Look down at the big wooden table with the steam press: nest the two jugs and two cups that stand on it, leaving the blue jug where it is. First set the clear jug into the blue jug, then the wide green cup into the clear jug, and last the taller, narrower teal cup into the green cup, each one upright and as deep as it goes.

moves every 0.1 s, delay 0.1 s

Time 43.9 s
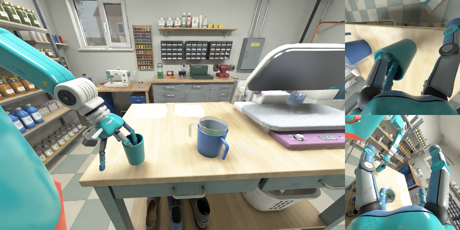C528 R563479271407507536535490593126t500427623i572500623m500572623r428500623e603519195 L462568323547588503441533426101t500594610i520500628m500480628r407500612e382474314

L521460518500490500500
L523459512500488500500
L527461508500487500500
L532465507500486500500i519500502m500481502
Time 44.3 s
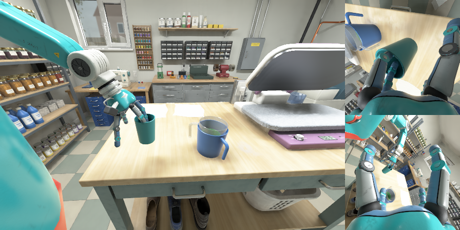C528 R563479271407507536535490593126t500427623i572500623m500572623r428500623e603519195 L472551331545589510454533418104t500594610i522500629m500476629r407500612e385467317

L538473507500486500500i519500501m500481501
L543480507500487500500i519500499m500481499
L544486507501487500500t500499500i519500498m500481498
L528493504501492500500i518500497m500482497
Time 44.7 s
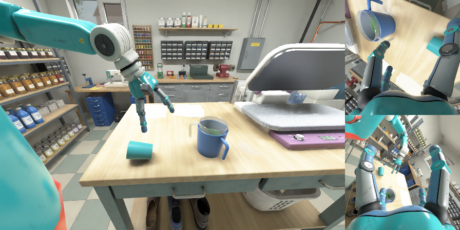C528 R563479271407507536535490593126t500427623i572500623m500572623r428500623e603519195 L490540334543589519472533410126t500594610i547500630m500452630r407500612e393480324

L509498501t500498501i517500496m500484496
Li515500496m500486496
L498498499i514500495m500488495
L500498499500500500500i512500495m500489495
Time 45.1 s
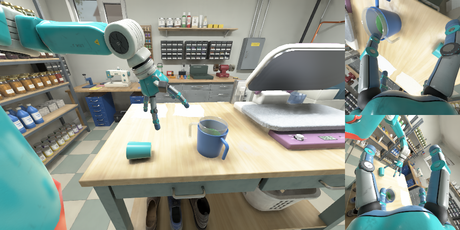C528 R563479271407507536535490593126t500427623i572500623m500572623r428500623e603519195 L495539335542588521476533409126t500592611i567500626m500433626r407500612e401488328

Li509500495m500491495
Lm500494497
L498499499
Li502500499
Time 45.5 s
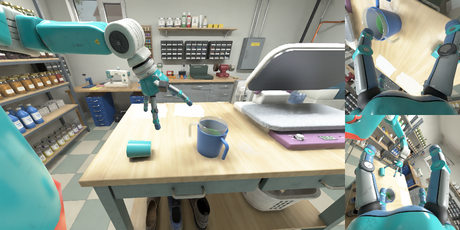C528 R563479271407507536535490593126t500427623i572500623m500572623r428500623e602519195 L495539335541589521476533409126t500592611i576500621m500423621r407500612e401488328

hold
L500499500
hold
Lt500504497m500502501r501500500
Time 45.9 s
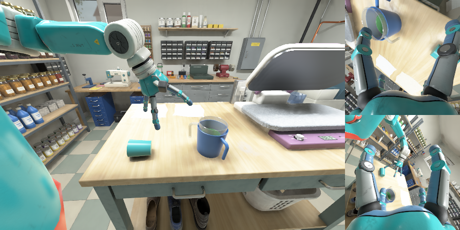C528 R563479271407507536535490593126t500427623i572500623m500572623r428500623e602519195 L495539335541589521476533409126t500592611i578500621m500422621r407500612e400488327

Lt500493505m500505501r511500507
Lt500480512r513500508
Lt500482511m500505501r517500509
Lt500488506m500505501r518500508
Lt500494502r518500507
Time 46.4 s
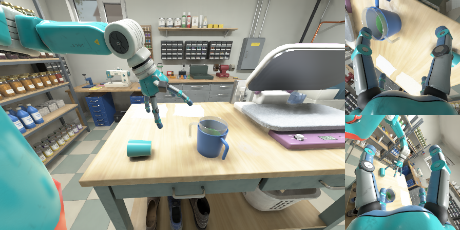C528 R563479271407507536535490593126t500427623i572500623m500572623r428500623e602519195 L495539335541589521476533409126t500581619i578500621m500427622r417500618e401488327

Lt500496501r518500505
Lt500495501r516500503
Lt500496501m500501500r513500502
Lr510500500
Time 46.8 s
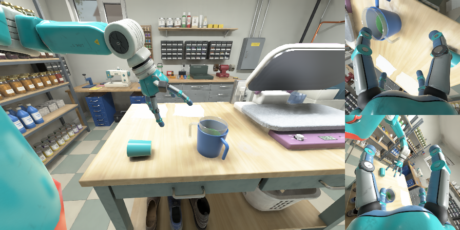C528 R563479271407507536535490593126t500427623i572500623m500572623r428500623e602519195 L495539335542589521476533409126t500571623i578500621m500431623r441500626e401488327

Lr508500500
Lr507500499
Lr507500499
Lr506500499
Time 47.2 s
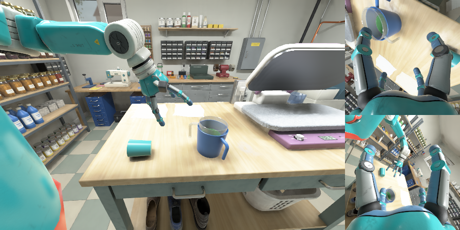C528 R563479271407507536535490593126t500427623i572500623m500572623r428500623e602519195 L495539335542589521476533409122t500568623i578500621m500432623r452500626e401488327

L495501500r506500498
L489506500499499499500r505500498
L478512500495495498500r504500498
L467517500491491496500
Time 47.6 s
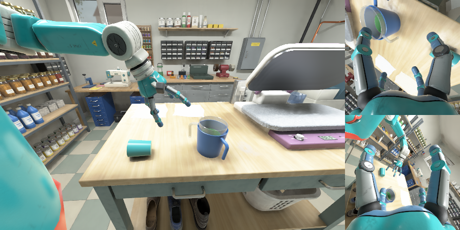C528 R563479271407507536535490593126t500427623i572500623m500572623r428500623e602519195 L493541335542588521477532408122t500568623i578500621m500432623r460500624e398487326

L461520500489490494500
L460522501489489494500
L460523501488488494500
L461523501488489494500
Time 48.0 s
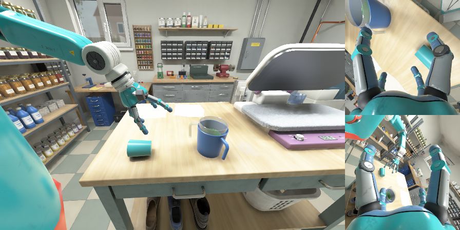C528 R563479271407507536535490593126t500427623i572500623m500572623r428500623e603519195 L477550335546588514493519402122t500568623i578500621m500432623r462500623e386476318

L465522501489490495500
L469520500491491495500
L474516501494494496500
L480513501497497499500
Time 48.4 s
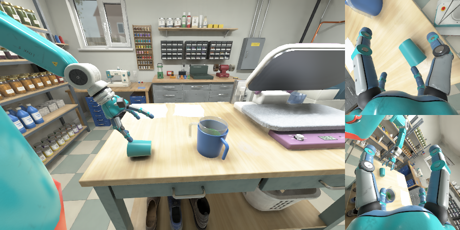C528 R563479271407507536535490593126t500427623i572500623m500572623r428500623e603519195 L461560335552585507510503400122t500568623i578500621m500432623r462500623e382466314

L487509500499499500500
L492505499
L495502500
L498500500
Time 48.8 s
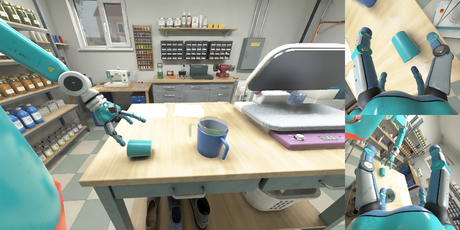C528 R563479271407507536535490593126t500427623i572500623m500572623r428500623e603519195 L455565336553585506512500401122t500568623i578500621m500432623r462500623e382466313

hold
hold
hold
L500505499
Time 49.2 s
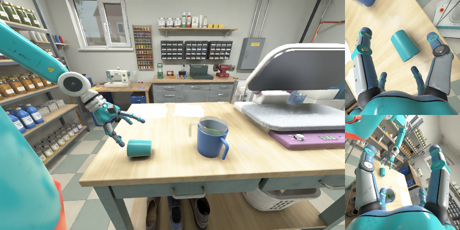C528 R563479271407507536535490593126t500427623i572500623m500572623r428500623e603519195 L454565336553585506512500401122t500568623i578500621m500432623r462500623e381466313

L501512499
L501521500500501500500
L501528500500502500500
L500527499500502500500
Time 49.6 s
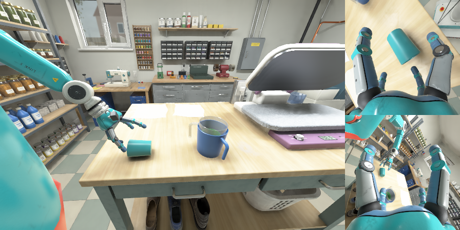C528 R563479271407507536535490593126t500427623i572500623m500572623r428500623e603519195 L455572336553585506511500401122t500568623i578500621m500432623r462500623e381473313

L500522499
L500517499
L500513499
L499509500
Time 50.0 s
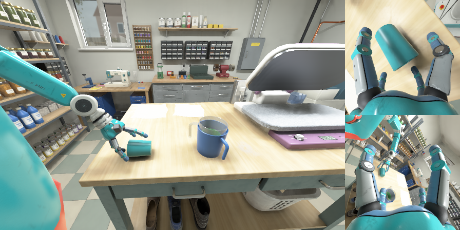C528 R563479271407507536535490593126t500427623i572500623m500572623r428500623e603519195 L455582335553585505510500400122t500568623i578500621m500432623r462500623e380485312

L499505500
L499502500
hold
hold
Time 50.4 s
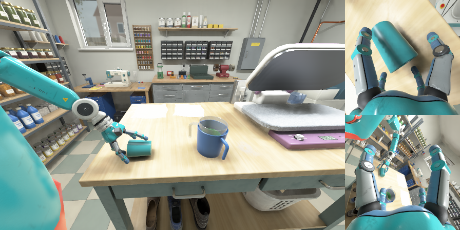C528 R563479271407507536535490593126t500427623i572500623m500572623r428500623e603519195 L455585336553585505510500400122t500568623i578500621m500432623r462500623e381488311

hold
Lt500488501m500511502
Lt500477503m500518503
Lt500478502m500519503
Lt500482500m500518501
Lt500488498m500518500
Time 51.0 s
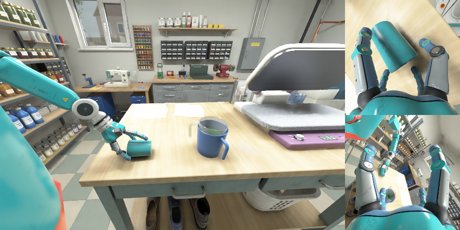C528 R563479271407507536535490593126t500427623i572500623m500572623r428500623e603519195 L455585336553585505510500400088t500548626i578500621m500447626r462500623e381488311

Lt500491497m500518499
Lt500495498m500516499
Lt500492497m500517497
Lt500486495m500518496
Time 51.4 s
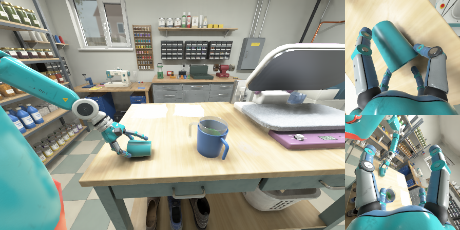C528 R563479271407507536535490593126t500427623i572500623m500572623r428500623e603519195 L455585336553585505510500400065t500539624i578500621m500461626r462500623e381488311

Lt500481493m500518496
Lt500478493
Lt500477493
L500497500t500477494
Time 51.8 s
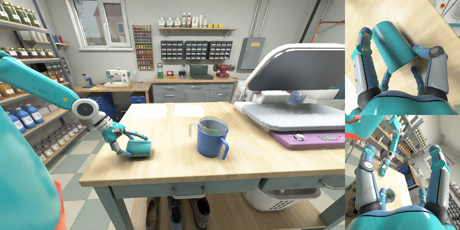C528 R563479271407507536535490593126t500427623i572500623m500572623r428500623e603519195 L455585336553585505510500400063t500535622i578500621m500459626r462500623e381488311

L500491500
L500485499500501501500
L500483499500502507500
L501484499501502513500
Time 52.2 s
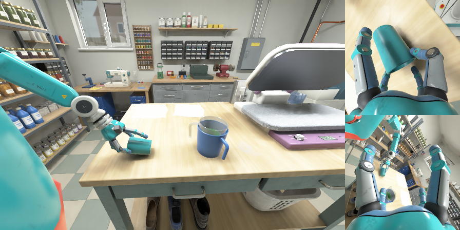C528 R563479271407507536535490593126t500427623i572500623m500572623r428500623e603519195 L455582335552585505509500400062t500529622i578500621m500454627r462500623e380485312

L502486500501503516500
L502489501501503518500
L502490500501503519500
L501490500501503519500
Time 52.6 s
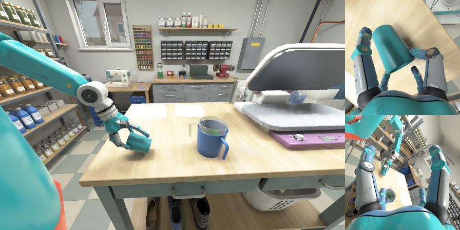C528 R563479271407507536535490593126t500427623i572500623m500572623r428500623e602519195 L455576336531595504505502400062t500529622i578500621m500453627r462500623e383482315

L501489500501503519500
L502490501501503519500
L503491501501503519500
L503491502501503519500
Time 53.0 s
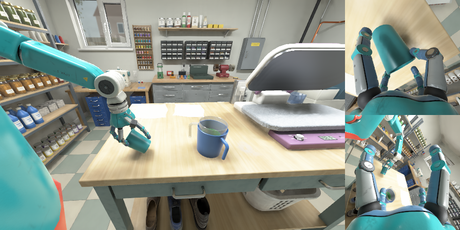C528 R563479271407507536535490593126t500427623i572500623m500572623r428500623e603519195 L456572336503600504500504400062t500529622i578500621m500453627r462500623e390487320

L503491502501503519500
L503491503501503519500
L504493504501503519500
L505494505501503519500
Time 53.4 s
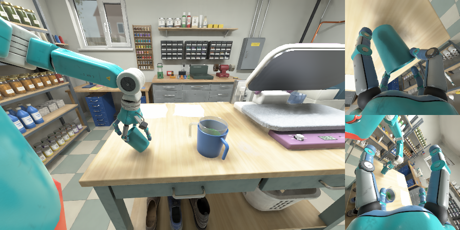C528 R563479271407507536535490593126t500427623i572500623m500572623r428500623e603519195 L457569337474596506494505400062t500529622i578500621m500453627r462500623e402495326

L505496506501503519500e535510512
L505497506501503518500e537502513
L506498506501503518500e539499512
L506500507501503519500e541497511
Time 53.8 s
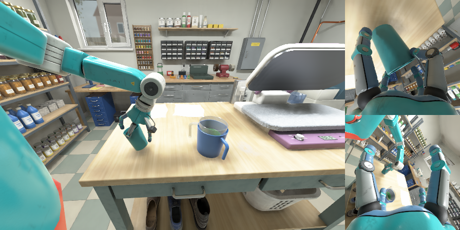C528 R563479271407507536535490593126t500427623i572500623m500572623r428500623e602519195 L458567340448585508489503401062t500529622i578500621m500453627r462500623e417499332

L505503507501503519500e542499508
L505506506501503517500e540500505
L503510504501502511500e531500502
L501511502500501506500e519501500
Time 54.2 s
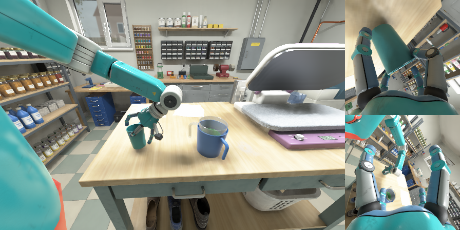C528 R563479271407507536535490593126t500427623i572500623m500572623r428500623e602519195 L461569343427567512484500401062t500529622i578500621m500453627r462500623e435498335

L499509500500500502500e511500500
L499506499e507498501
hold
L500500499
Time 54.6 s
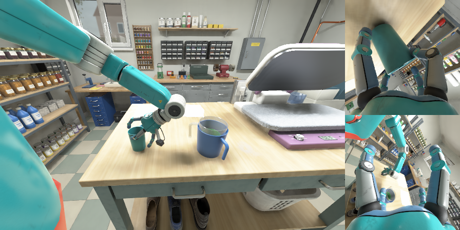C528 R563479271407507536535490593126t500427623i572500623m500572623r428500623e602519195 L461573344423563513483500401062t500529622i578500621m500453627r462500623e442498336

hold
hold
Lt500510500m500501500r489500500
Lt500526501m500486499r483500500
Lt500523501m500481497r482500499
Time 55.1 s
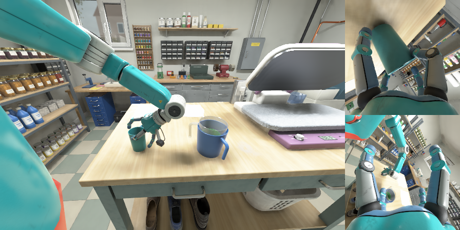C528 R563479271407507536535490593126t500427623i572500623m500572623r428500623e602519195 L461573344424563513483500401064t500530622i578500621m500453627r460500623e442498336

Lt500525498m500482497r482500498
Lt500521496m500487497r482500496
Lt500517497m500495499r482500495
Lt500511498r486500496
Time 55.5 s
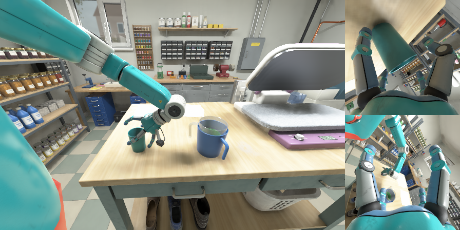C528 R563479271407507536535490593126t500427623i572500623m500572623r428500623e602519195 L461573344424563513483500401113t500562621i578500621m500435624r438500622e442498336

Lt500508498m500501500r490500497
Lt500509497r492500498
Lt500511496r493500498
Lt500511496r494500498
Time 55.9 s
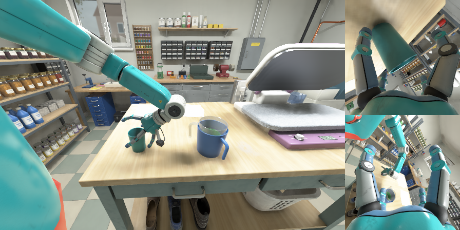C528 R563479271407507536535490593126t500427623i572500623m500572623r428500623e602519195 L461573344424563513483500401126t500576618i578500621m500434624r423500618e442498336

Lt500510495r494500497
L500497499t500509495r494500497
L501491499r495500497e501493502
L502483499r496500498e504483505
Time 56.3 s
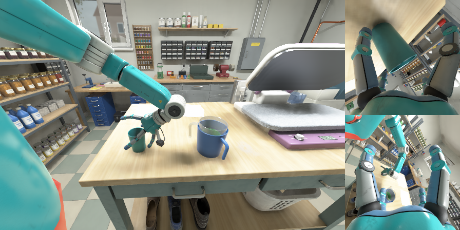C528 R563479271407507536535490593126t500427623i572500623m500572623r428500623e602519195 L461573343424563513483499401126t500589613i578500621m500434624r415500615e442498336

L504476499r496500498e507474507
L505473499500500499500r497500499e506469507
L503476498500501493500r497500498e495468506
L501480498500502487500r497500499
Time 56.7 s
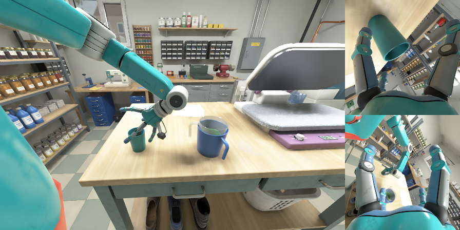C528 R563479271407507536535490593126t500427623i572500623m500572623r428500623e602518195 L463564343424564513483500402126t500592611i578500621m500434624r410500612e444487338

L500484498499502484500r498500499
L500486499500502482500
L500487499500503482500
L500487498500503482500
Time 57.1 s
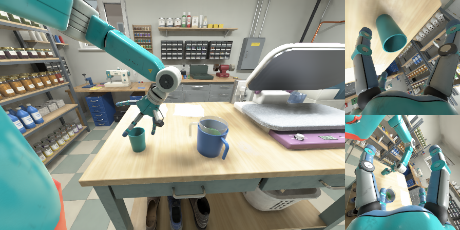C528 R563479271407507536535490593126t500427623i572500623m500572623r428500623e603518195 L464557343442580516480504402126t500592611i578500621m500434624r407500611e433477339

L498489498500502482500
L494492499499502482500
L492499499499503482500
L492505500500503482500
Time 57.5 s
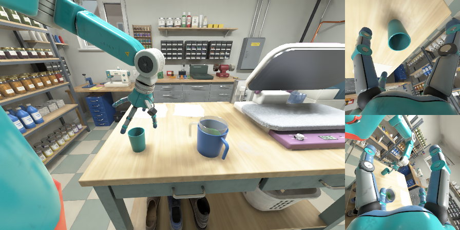C528 R563479271407507536535490593126t500427623i572500623m500572623r428500623e603518195 L464553343467593517478510403126t500592611i578500621m500434624r408500611e418469336

L492508500500503482500
L493509499500503482500
L493509499500502482500
L493509499500502482500
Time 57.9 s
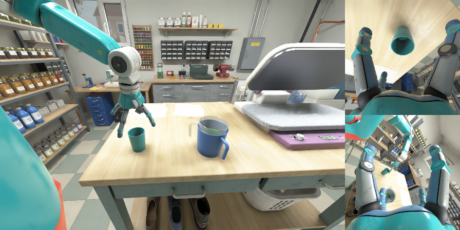C528 R563479271407507536535490593126t500427623i572500623m500572623r428500623e603518195 L461557343494598519477517404126t500592611i578500621m500434624r408500611e403466330

L493509500500503482500
L493509500500503484500
L494508500500502489500
L496506500499501494500
